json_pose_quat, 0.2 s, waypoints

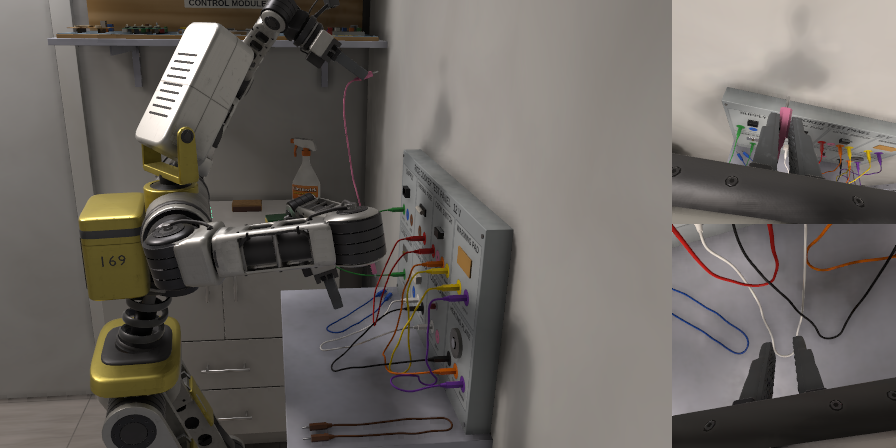R 360 -53 123, 32 -4 -95, -12 -99 0, 20. L 444 99 576, 81 -11 -57, -13 -99 0, 11. Base. Camera 90 -1164 685, 22 92 -32, 97 -23 1
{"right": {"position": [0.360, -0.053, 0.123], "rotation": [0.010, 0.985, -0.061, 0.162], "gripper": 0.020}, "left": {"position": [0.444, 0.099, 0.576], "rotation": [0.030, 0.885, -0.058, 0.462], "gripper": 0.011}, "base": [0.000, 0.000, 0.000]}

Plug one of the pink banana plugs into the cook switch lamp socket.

{"left": {"gripper": 0.000}}
